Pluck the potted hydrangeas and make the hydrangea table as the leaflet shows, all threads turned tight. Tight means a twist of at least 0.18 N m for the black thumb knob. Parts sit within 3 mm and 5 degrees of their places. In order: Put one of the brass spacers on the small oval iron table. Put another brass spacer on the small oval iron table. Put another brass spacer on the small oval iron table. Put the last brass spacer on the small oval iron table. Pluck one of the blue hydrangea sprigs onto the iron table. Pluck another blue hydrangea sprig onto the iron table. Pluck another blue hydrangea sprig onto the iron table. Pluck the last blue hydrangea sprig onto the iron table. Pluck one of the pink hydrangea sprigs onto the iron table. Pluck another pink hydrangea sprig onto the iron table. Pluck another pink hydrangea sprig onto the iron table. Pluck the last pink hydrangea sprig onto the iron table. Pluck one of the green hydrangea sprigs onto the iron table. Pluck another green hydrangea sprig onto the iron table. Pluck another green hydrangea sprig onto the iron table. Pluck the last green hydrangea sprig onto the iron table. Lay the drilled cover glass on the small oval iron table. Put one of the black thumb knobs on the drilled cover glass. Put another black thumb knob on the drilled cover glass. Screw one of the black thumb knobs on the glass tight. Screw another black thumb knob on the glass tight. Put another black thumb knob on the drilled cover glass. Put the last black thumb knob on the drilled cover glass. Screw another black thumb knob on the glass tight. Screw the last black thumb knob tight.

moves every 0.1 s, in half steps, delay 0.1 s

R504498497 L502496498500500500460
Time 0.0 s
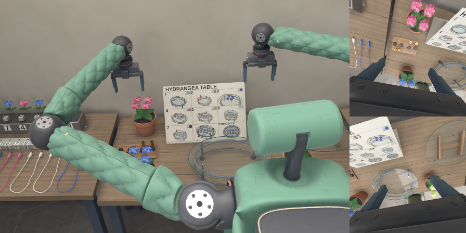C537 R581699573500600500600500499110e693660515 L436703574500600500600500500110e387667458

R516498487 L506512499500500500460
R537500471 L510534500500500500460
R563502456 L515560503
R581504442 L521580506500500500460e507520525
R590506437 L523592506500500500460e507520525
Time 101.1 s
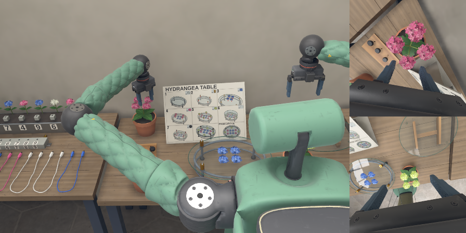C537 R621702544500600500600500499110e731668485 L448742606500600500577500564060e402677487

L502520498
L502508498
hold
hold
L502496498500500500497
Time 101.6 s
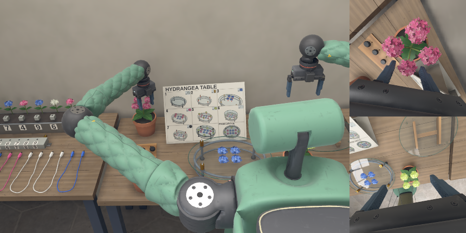C537 R621702544500600500600500499110e731668485 L447748606500600500577500564060e402680487

L502496498500500500496
hold
L502496498500500500497
hold
L502496498500500500497
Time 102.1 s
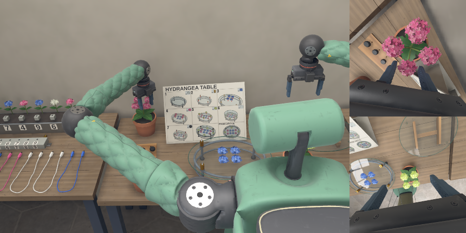C537 R621702544500600500600500499110e731668485 L447748606500600500577500564053e402680487

hold
L502496498502500500497
hold
L502496498500500500497
hold
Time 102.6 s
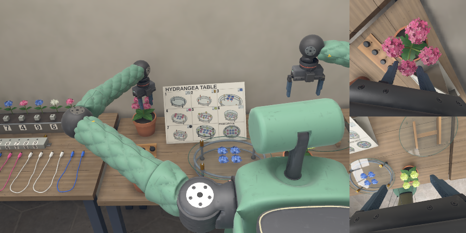C537 R621702544500600500600500499110e731668485 L447748606500600500577500564047e401680487

hold
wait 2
L502488498e513494514
L505478495
L521470484
L541474470
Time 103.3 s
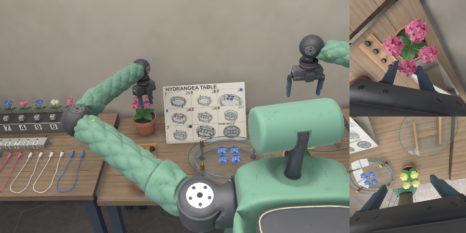C537 R621702544500600500600500499110e731668485 L448746605500600500577500564047e402678487

L565484453500498500500
L583498442e505496505
L592506436e508496509
L593510434e508500511
L593512434e511500514
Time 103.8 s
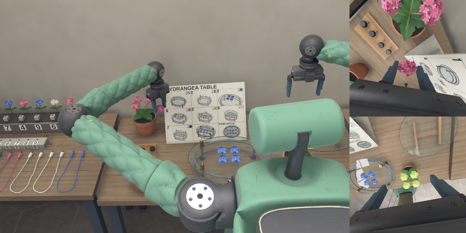C537 R621702544500600500600500499110e731668485 L468745592500600500577500564047e400676485

L592514434500498500500e516502521
L592514436e519498523
L593514434
L590512437
L592512434
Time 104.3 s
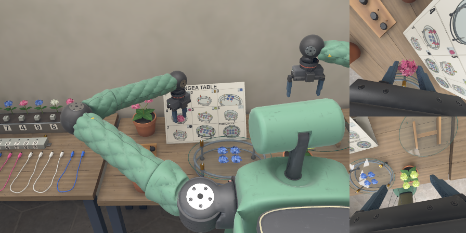C537 R621702544500600500600500499110e731668485 L493749574499600501576500565047e402675486

L592512436498498498500e531496537
L590514437e536494540
L590514437e541496543
L590514435500498500500
L592514434
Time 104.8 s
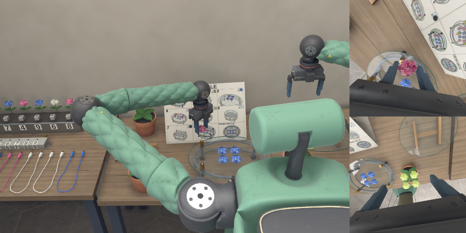C537 R621702544500600500600500499110e731668485 L518754557500600500575500566047e409674494

L590514437e552502551
L588512437e559498552
L590514435e563498553
L590514435500498498500e569502554
L590514435e575504555
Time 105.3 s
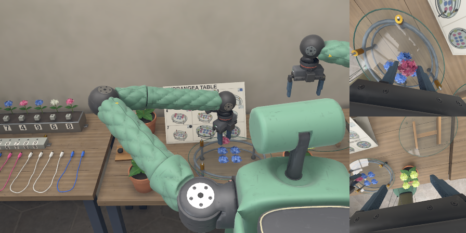C537 R622702544500600500600500499110e731668485 L543758539499600500575500567047e423672507

L588514435e579508554
L586514437e579508552
L572510448e571508544
L552506462500498500500e555508533
L525502479e528508517
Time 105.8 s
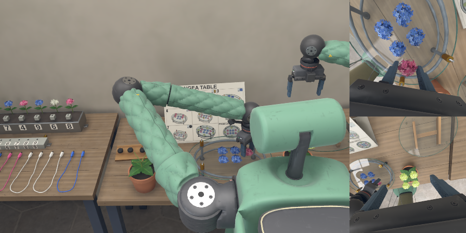C537 R622702544500600500600500500110e731667485 L565762524499600500574500567047e443671520

L504500491500500498500
hold
hold
hold
hold
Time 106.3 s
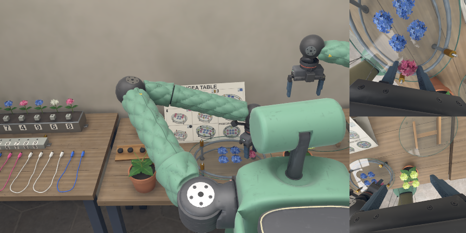C537 R621702544500600500600500499110e731667485 L567763523500600500574500568047e446672522

hold
L496498499
hold
hold
hold
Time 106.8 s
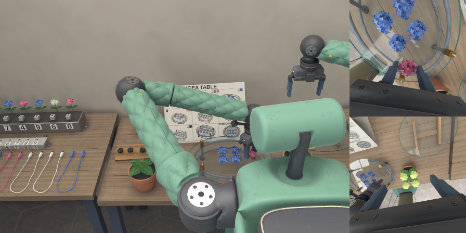C537 R622702544500600500600500499110e731667485 L567763523500600500574500568047e446672522

hold
L500512498
L498528498
L498534498
L498528498
L498522498
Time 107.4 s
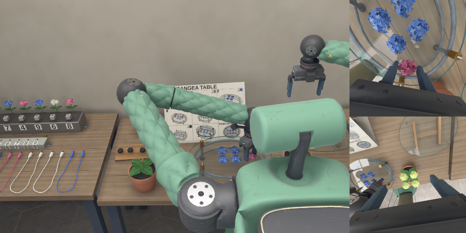C537 R622702544500600500600500499110e731667485 L567768523500600500574500568047e447675523

L498514498
L500506498
hold
L498498498
hold
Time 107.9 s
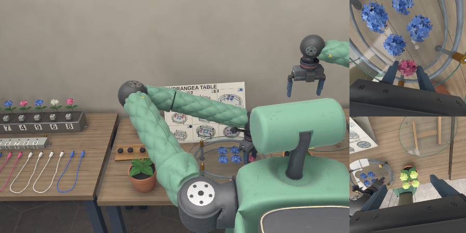C537 R622702544500600500600500499110e731667485 L567772523500600500574500568047e447678524

hold
hold
hold
L498498498
hold
hold
L498498498500500500509
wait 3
L500484498e502492500
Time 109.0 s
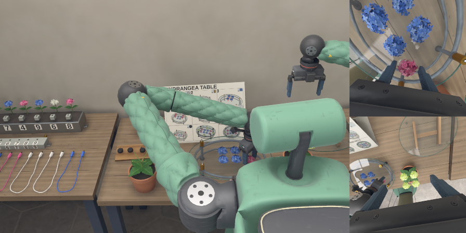C537 R622702544500600500600500499110e731667485 L567772523500600500574500568056e447678524

L499458496e497474494
L492430501
L479414508
L459414520500500500504
L437428534
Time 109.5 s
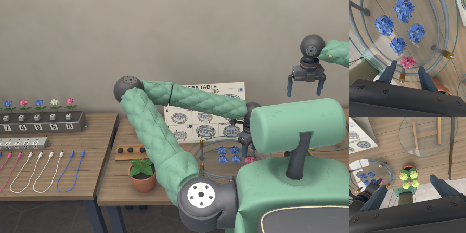C537 R622702544500600500600500499110e731668485 L565759524500600500574500568056e443670520

L424448543500502500500e435490455
L415462548e434496453
L414472551e434504453
L412478553
L411480555
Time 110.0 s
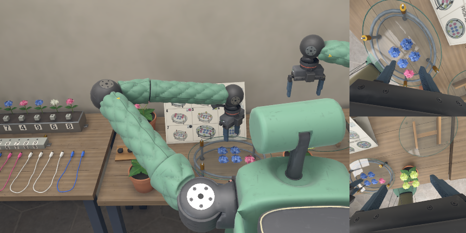C537 R622702544500600500600500499110e731668485 L545745536500600500574500567060e424666506

L415484555500502500500
L413484559e459514465
L416484560e466512470
L416482562e473512475
L418484562e478512480
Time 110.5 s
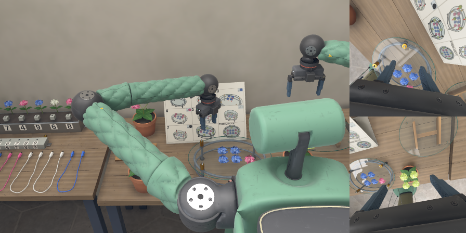C537 R621702544500600500600500499110e731668485 L521741552501600500575500566060e410669494

L420484564502502502500e485512486
L423484565e488512490
L421484568e495510497
L425484567e500506502
L425484567500502500500e503506506
